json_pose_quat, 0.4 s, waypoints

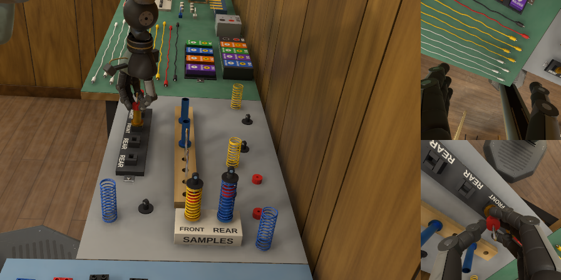R 379 -114 911, -3 4 -100, -47 88 5, 18, tips 0 -15 144, 23 7 144, 0 21 147, -23 7 144. L 445 275 1079, 0 0 -100, 0 -100 0, 126, tips 0 76 145, 23 -74 147, 0 -74 147, -23 -74 147. Base. Camera 153 -1054 1451, 35 76 -55, 93 -37 8
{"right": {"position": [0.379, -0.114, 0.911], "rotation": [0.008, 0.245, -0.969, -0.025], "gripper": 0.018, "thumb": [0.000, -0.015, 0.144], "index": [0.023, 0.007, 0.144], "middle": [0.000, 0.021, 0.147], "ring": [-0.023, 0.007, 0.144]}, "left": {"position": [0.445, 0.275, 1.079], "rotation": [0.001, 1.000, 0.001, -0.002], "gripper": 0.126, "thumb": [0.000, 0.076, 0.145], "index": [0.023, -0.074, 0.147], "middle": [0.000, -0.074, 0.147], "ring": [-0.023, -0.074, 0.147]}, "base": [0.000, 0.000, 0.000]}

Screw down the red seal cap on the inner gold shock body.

{"right": {"position": [0.377, -0.114, 0.911], "rotation": [-0.001, -0.215, -0.976, -0.023], "gripper": 0.003, "thumb": [0.000, -0.007, 0.141], "middle": [0.000, 0.005, 0.142]}, "left": {"position": [0.446, 0.276, 1.079], "rotation": [0.000, 1.000, 0.001, -0.001]}}
